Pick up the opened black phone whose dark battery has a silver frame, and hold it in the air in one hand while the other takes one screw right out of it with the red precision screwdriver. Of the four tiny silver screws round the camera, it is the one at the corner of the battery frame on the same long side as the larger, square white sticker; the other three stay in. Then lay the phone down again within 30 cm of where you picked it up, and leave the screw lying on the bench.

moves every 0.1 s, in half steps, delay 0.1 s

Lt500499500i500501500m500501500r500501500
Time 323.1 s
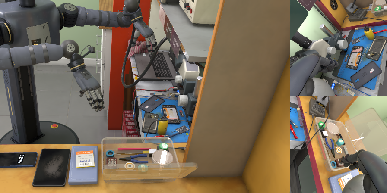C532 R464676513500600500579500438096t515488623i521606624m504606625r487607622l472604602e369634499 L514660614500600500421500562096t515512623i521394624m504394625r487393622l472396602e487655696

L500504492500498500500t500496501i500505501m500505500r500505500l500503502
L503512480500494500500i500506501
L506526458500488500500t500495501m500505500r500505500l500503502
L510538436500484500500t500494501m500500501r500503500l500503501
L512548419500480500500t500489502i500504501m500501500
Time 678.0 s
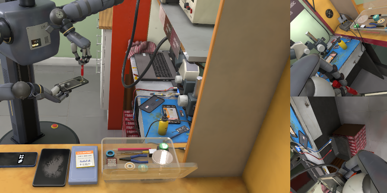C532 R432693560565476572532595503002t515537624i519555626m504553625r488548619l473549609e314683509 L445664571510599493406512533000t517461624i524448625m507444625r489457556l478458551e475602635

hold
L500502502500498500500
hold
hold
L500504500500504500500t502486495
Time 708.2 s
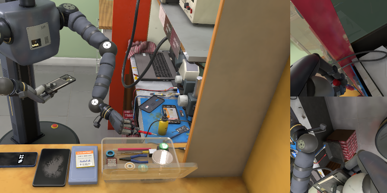C532 R420685545567485573523597499001t515537625i522554626m503553626r488551620l473549609e301662507 L514720525598521508492499600000t516457624i525447626m506451623r489457556l478458551e471666613

L516504504
L519506505500500498500
Rt504530486m501493497r500497498l499500500 L524506504
L524506502500500498500
L524506504
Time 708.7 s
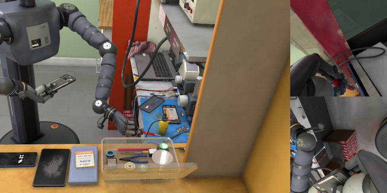C532 R420685545567485573523597499001t515537625i522554626m504553626r488551619l473549609e301662507 L519721526598520508492499600000t516457624i525447626m506451623r489457556l478458551e472667614

L520508503499500498500
L516508502
L508510500
L504510501
L501508502
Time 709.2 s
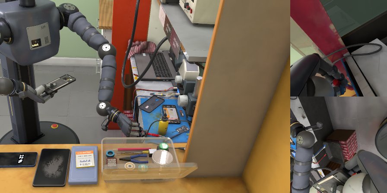C532 R420685545567485573523597499001t515537625i522554626m504553626r487551619l472549609e301662507 L524724526598519508492499600000t516457624i525447626m506451623r489457556l478458551e470670614

L502504500
L500504500
hold
hold
hold
L500500500t500504500i500497501m500501500l501500500
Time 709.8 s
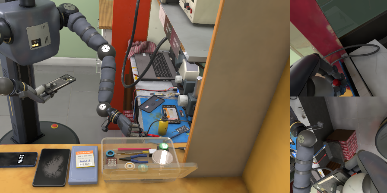C532 R420685545567485573523597499001t515537625i522554626m504553626r487551619l472549609e301662507 L524725526598518508492499600000t516457624i525447626m506451623r489457556l478458551e470671614

Rm500492496r501498499l499499500 Lt501503499m500501500
Lt502503499i500497501m500499500
Lt501504499i499497500m500499500
Ri497476488m501493497 Lt499504500i499497500m500499500
Lt498503501i499497500
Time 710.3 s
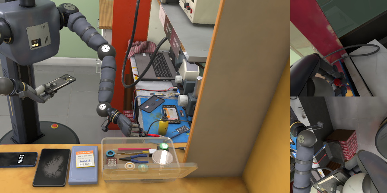C532 R420685545567485573523597499001t515537625i522554626m503553626r488551619l471549609e301662507 L524725526598518508492499600000t517461623i525443627m505452623r489457556l479458551e470671614

Li500497500
Li501497500
Li502497500
Li502497500
Li502497500
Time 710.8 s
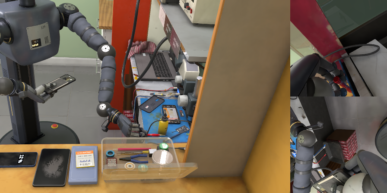C532 R420685545567485573523597499001t515537625i521554626m503553626r488551619l471549609e301662507 L524725526598518508492500600003t516463624i526438627m505452623r489457556l479458551e470671614

Li503497500
Rm501493496r500498500l501499500
Li502496500
Li501495500
Li501493501
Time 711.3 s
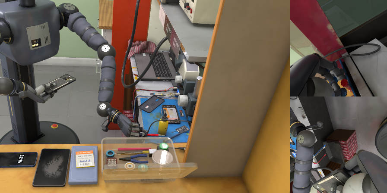C532 R420685545567485573523597499001t515537625i521554626m503553626r488551620l472549610e301662507 L524725526598518508491500600004t515463624i527438626m505451623r489457556l479458551e470671614

Li500493501
L498500500i500493501
L500494500i500493501
L500484500i502493501
L500474502500498500500i502493501
L499466504495494503500t499502500i498497499
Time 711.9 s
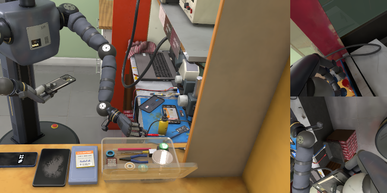C532 R420685545567485573523597499001t515537625i521554626m503553626r488551620l472549610e301662507 L524724526598519508492499600008t515463624i527429627m505451623r489457556l479458551e471670614

L496460509490488508500t499503500i498496499e514474503
L492456515483480512500i498496499e512474503
L487454517475472517500i498498499e507480498
L486452521470466519500
L485450525468464519500i497501499
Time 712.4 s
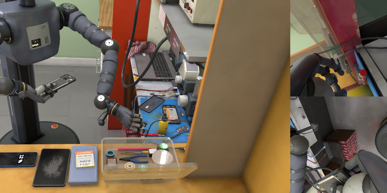C532 R420685545567485573523597499001t515537625i521554626m503553626r488551620l472549610e301662507 L522713529594529519477511597014t515466624i526423626m505451623r489457556l479458551e474663615

L485454525470464519500t500501500
L486458521473468518500t500501501i498500500
L490466516478474515500i498500500
Ri497475487r500497499l501500499 L493478513485482511500
L496488507493488504500
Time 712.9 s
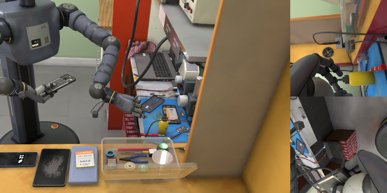C532 R420685545567485573523597499001t515537625i521554626m503553626r488551620l472549610e301662507 L518703536579551534447528580015t514467624i522424626m505451623r489457556l479458551e475660616

L499494504
hold
L500500500500500500500
hold
Lt500501500i500499500
Lt500511502i499491502m500505494r500500501
Lt500526502i497481501m500511476r500501502l501501501
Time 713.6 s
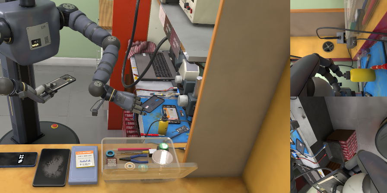C532 R420685545567485573523597499001t515537625i522553626m503553626r487551620l473549609e301662507 L517701537575554537442529576015t514467625i521423625m505451623r489457556l479458551e475660616

Ri497475487m502492496r501497499l499500500 Lt501535500i495478499m500508460r500501504l500500503
Lt501534497i495480497m501500460r500502507l500502506
Lt501523496m501496477r500501505
Rl501499500
Lm500498497r500500502l500500502
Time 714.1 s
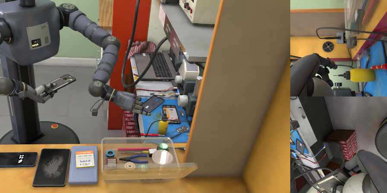C532 R420685545567485573523597499001t515537625i521553626m504553626r488551620l472549609e301662507 L517701537575554537442529576065t515507624i516396624m506458577r490459563l478460556e475660615

Lr500500502
Rl503498499 Ll501500502
Lr500500502
hold
Rl499500500 Ll500500501
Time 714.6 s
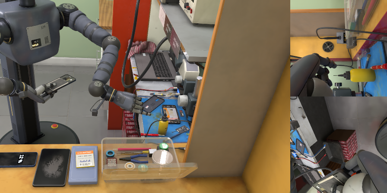C532 R420685545567485573523597499001t515537625i521553626m505553626r488551620l474548609e301662507 L517701537576554537442529576071t515512623i515395624m506456574r490459566l479461559e475660615

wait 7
Rt505530486r500497499l499500500
hold
hold
Rm500492496r501496498l501499500
hold
hold
hold
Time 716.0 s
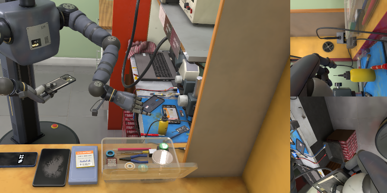C532 R420685545567485573523597499001t515537625i521554626m504552626r488550620l473548609e301662507 L517701537576554537442529576071t515512623i515395624m506456574r490459566l478461560e475660616

hold
Rt504530486r500498499l501499499
hold
hold
hold
Rr500497499l500501500 L503498503495496503500t500488502i500512502
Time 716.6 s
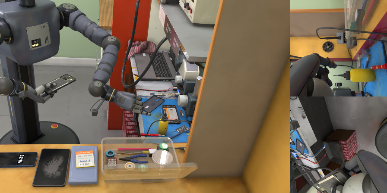C532 R420685545567485573523597499001t515537625i521554626m504552626r488550620l473547608e301662507 L517701537576554537442529576071t515512623i515395624m506456574r490459566l478461560e475660616

R502500500 L506494508492492506500t500484501i500518498
R511504499 L511492513487484509500t500484497i500516496
R522510495500504500500 L517488516481478512500t500489493i500512488
R537522491500508500500 L520486517476474515500t500489485i501511485
R555530487502510500500 L523484522475472517500t500490486i501511488e505490503
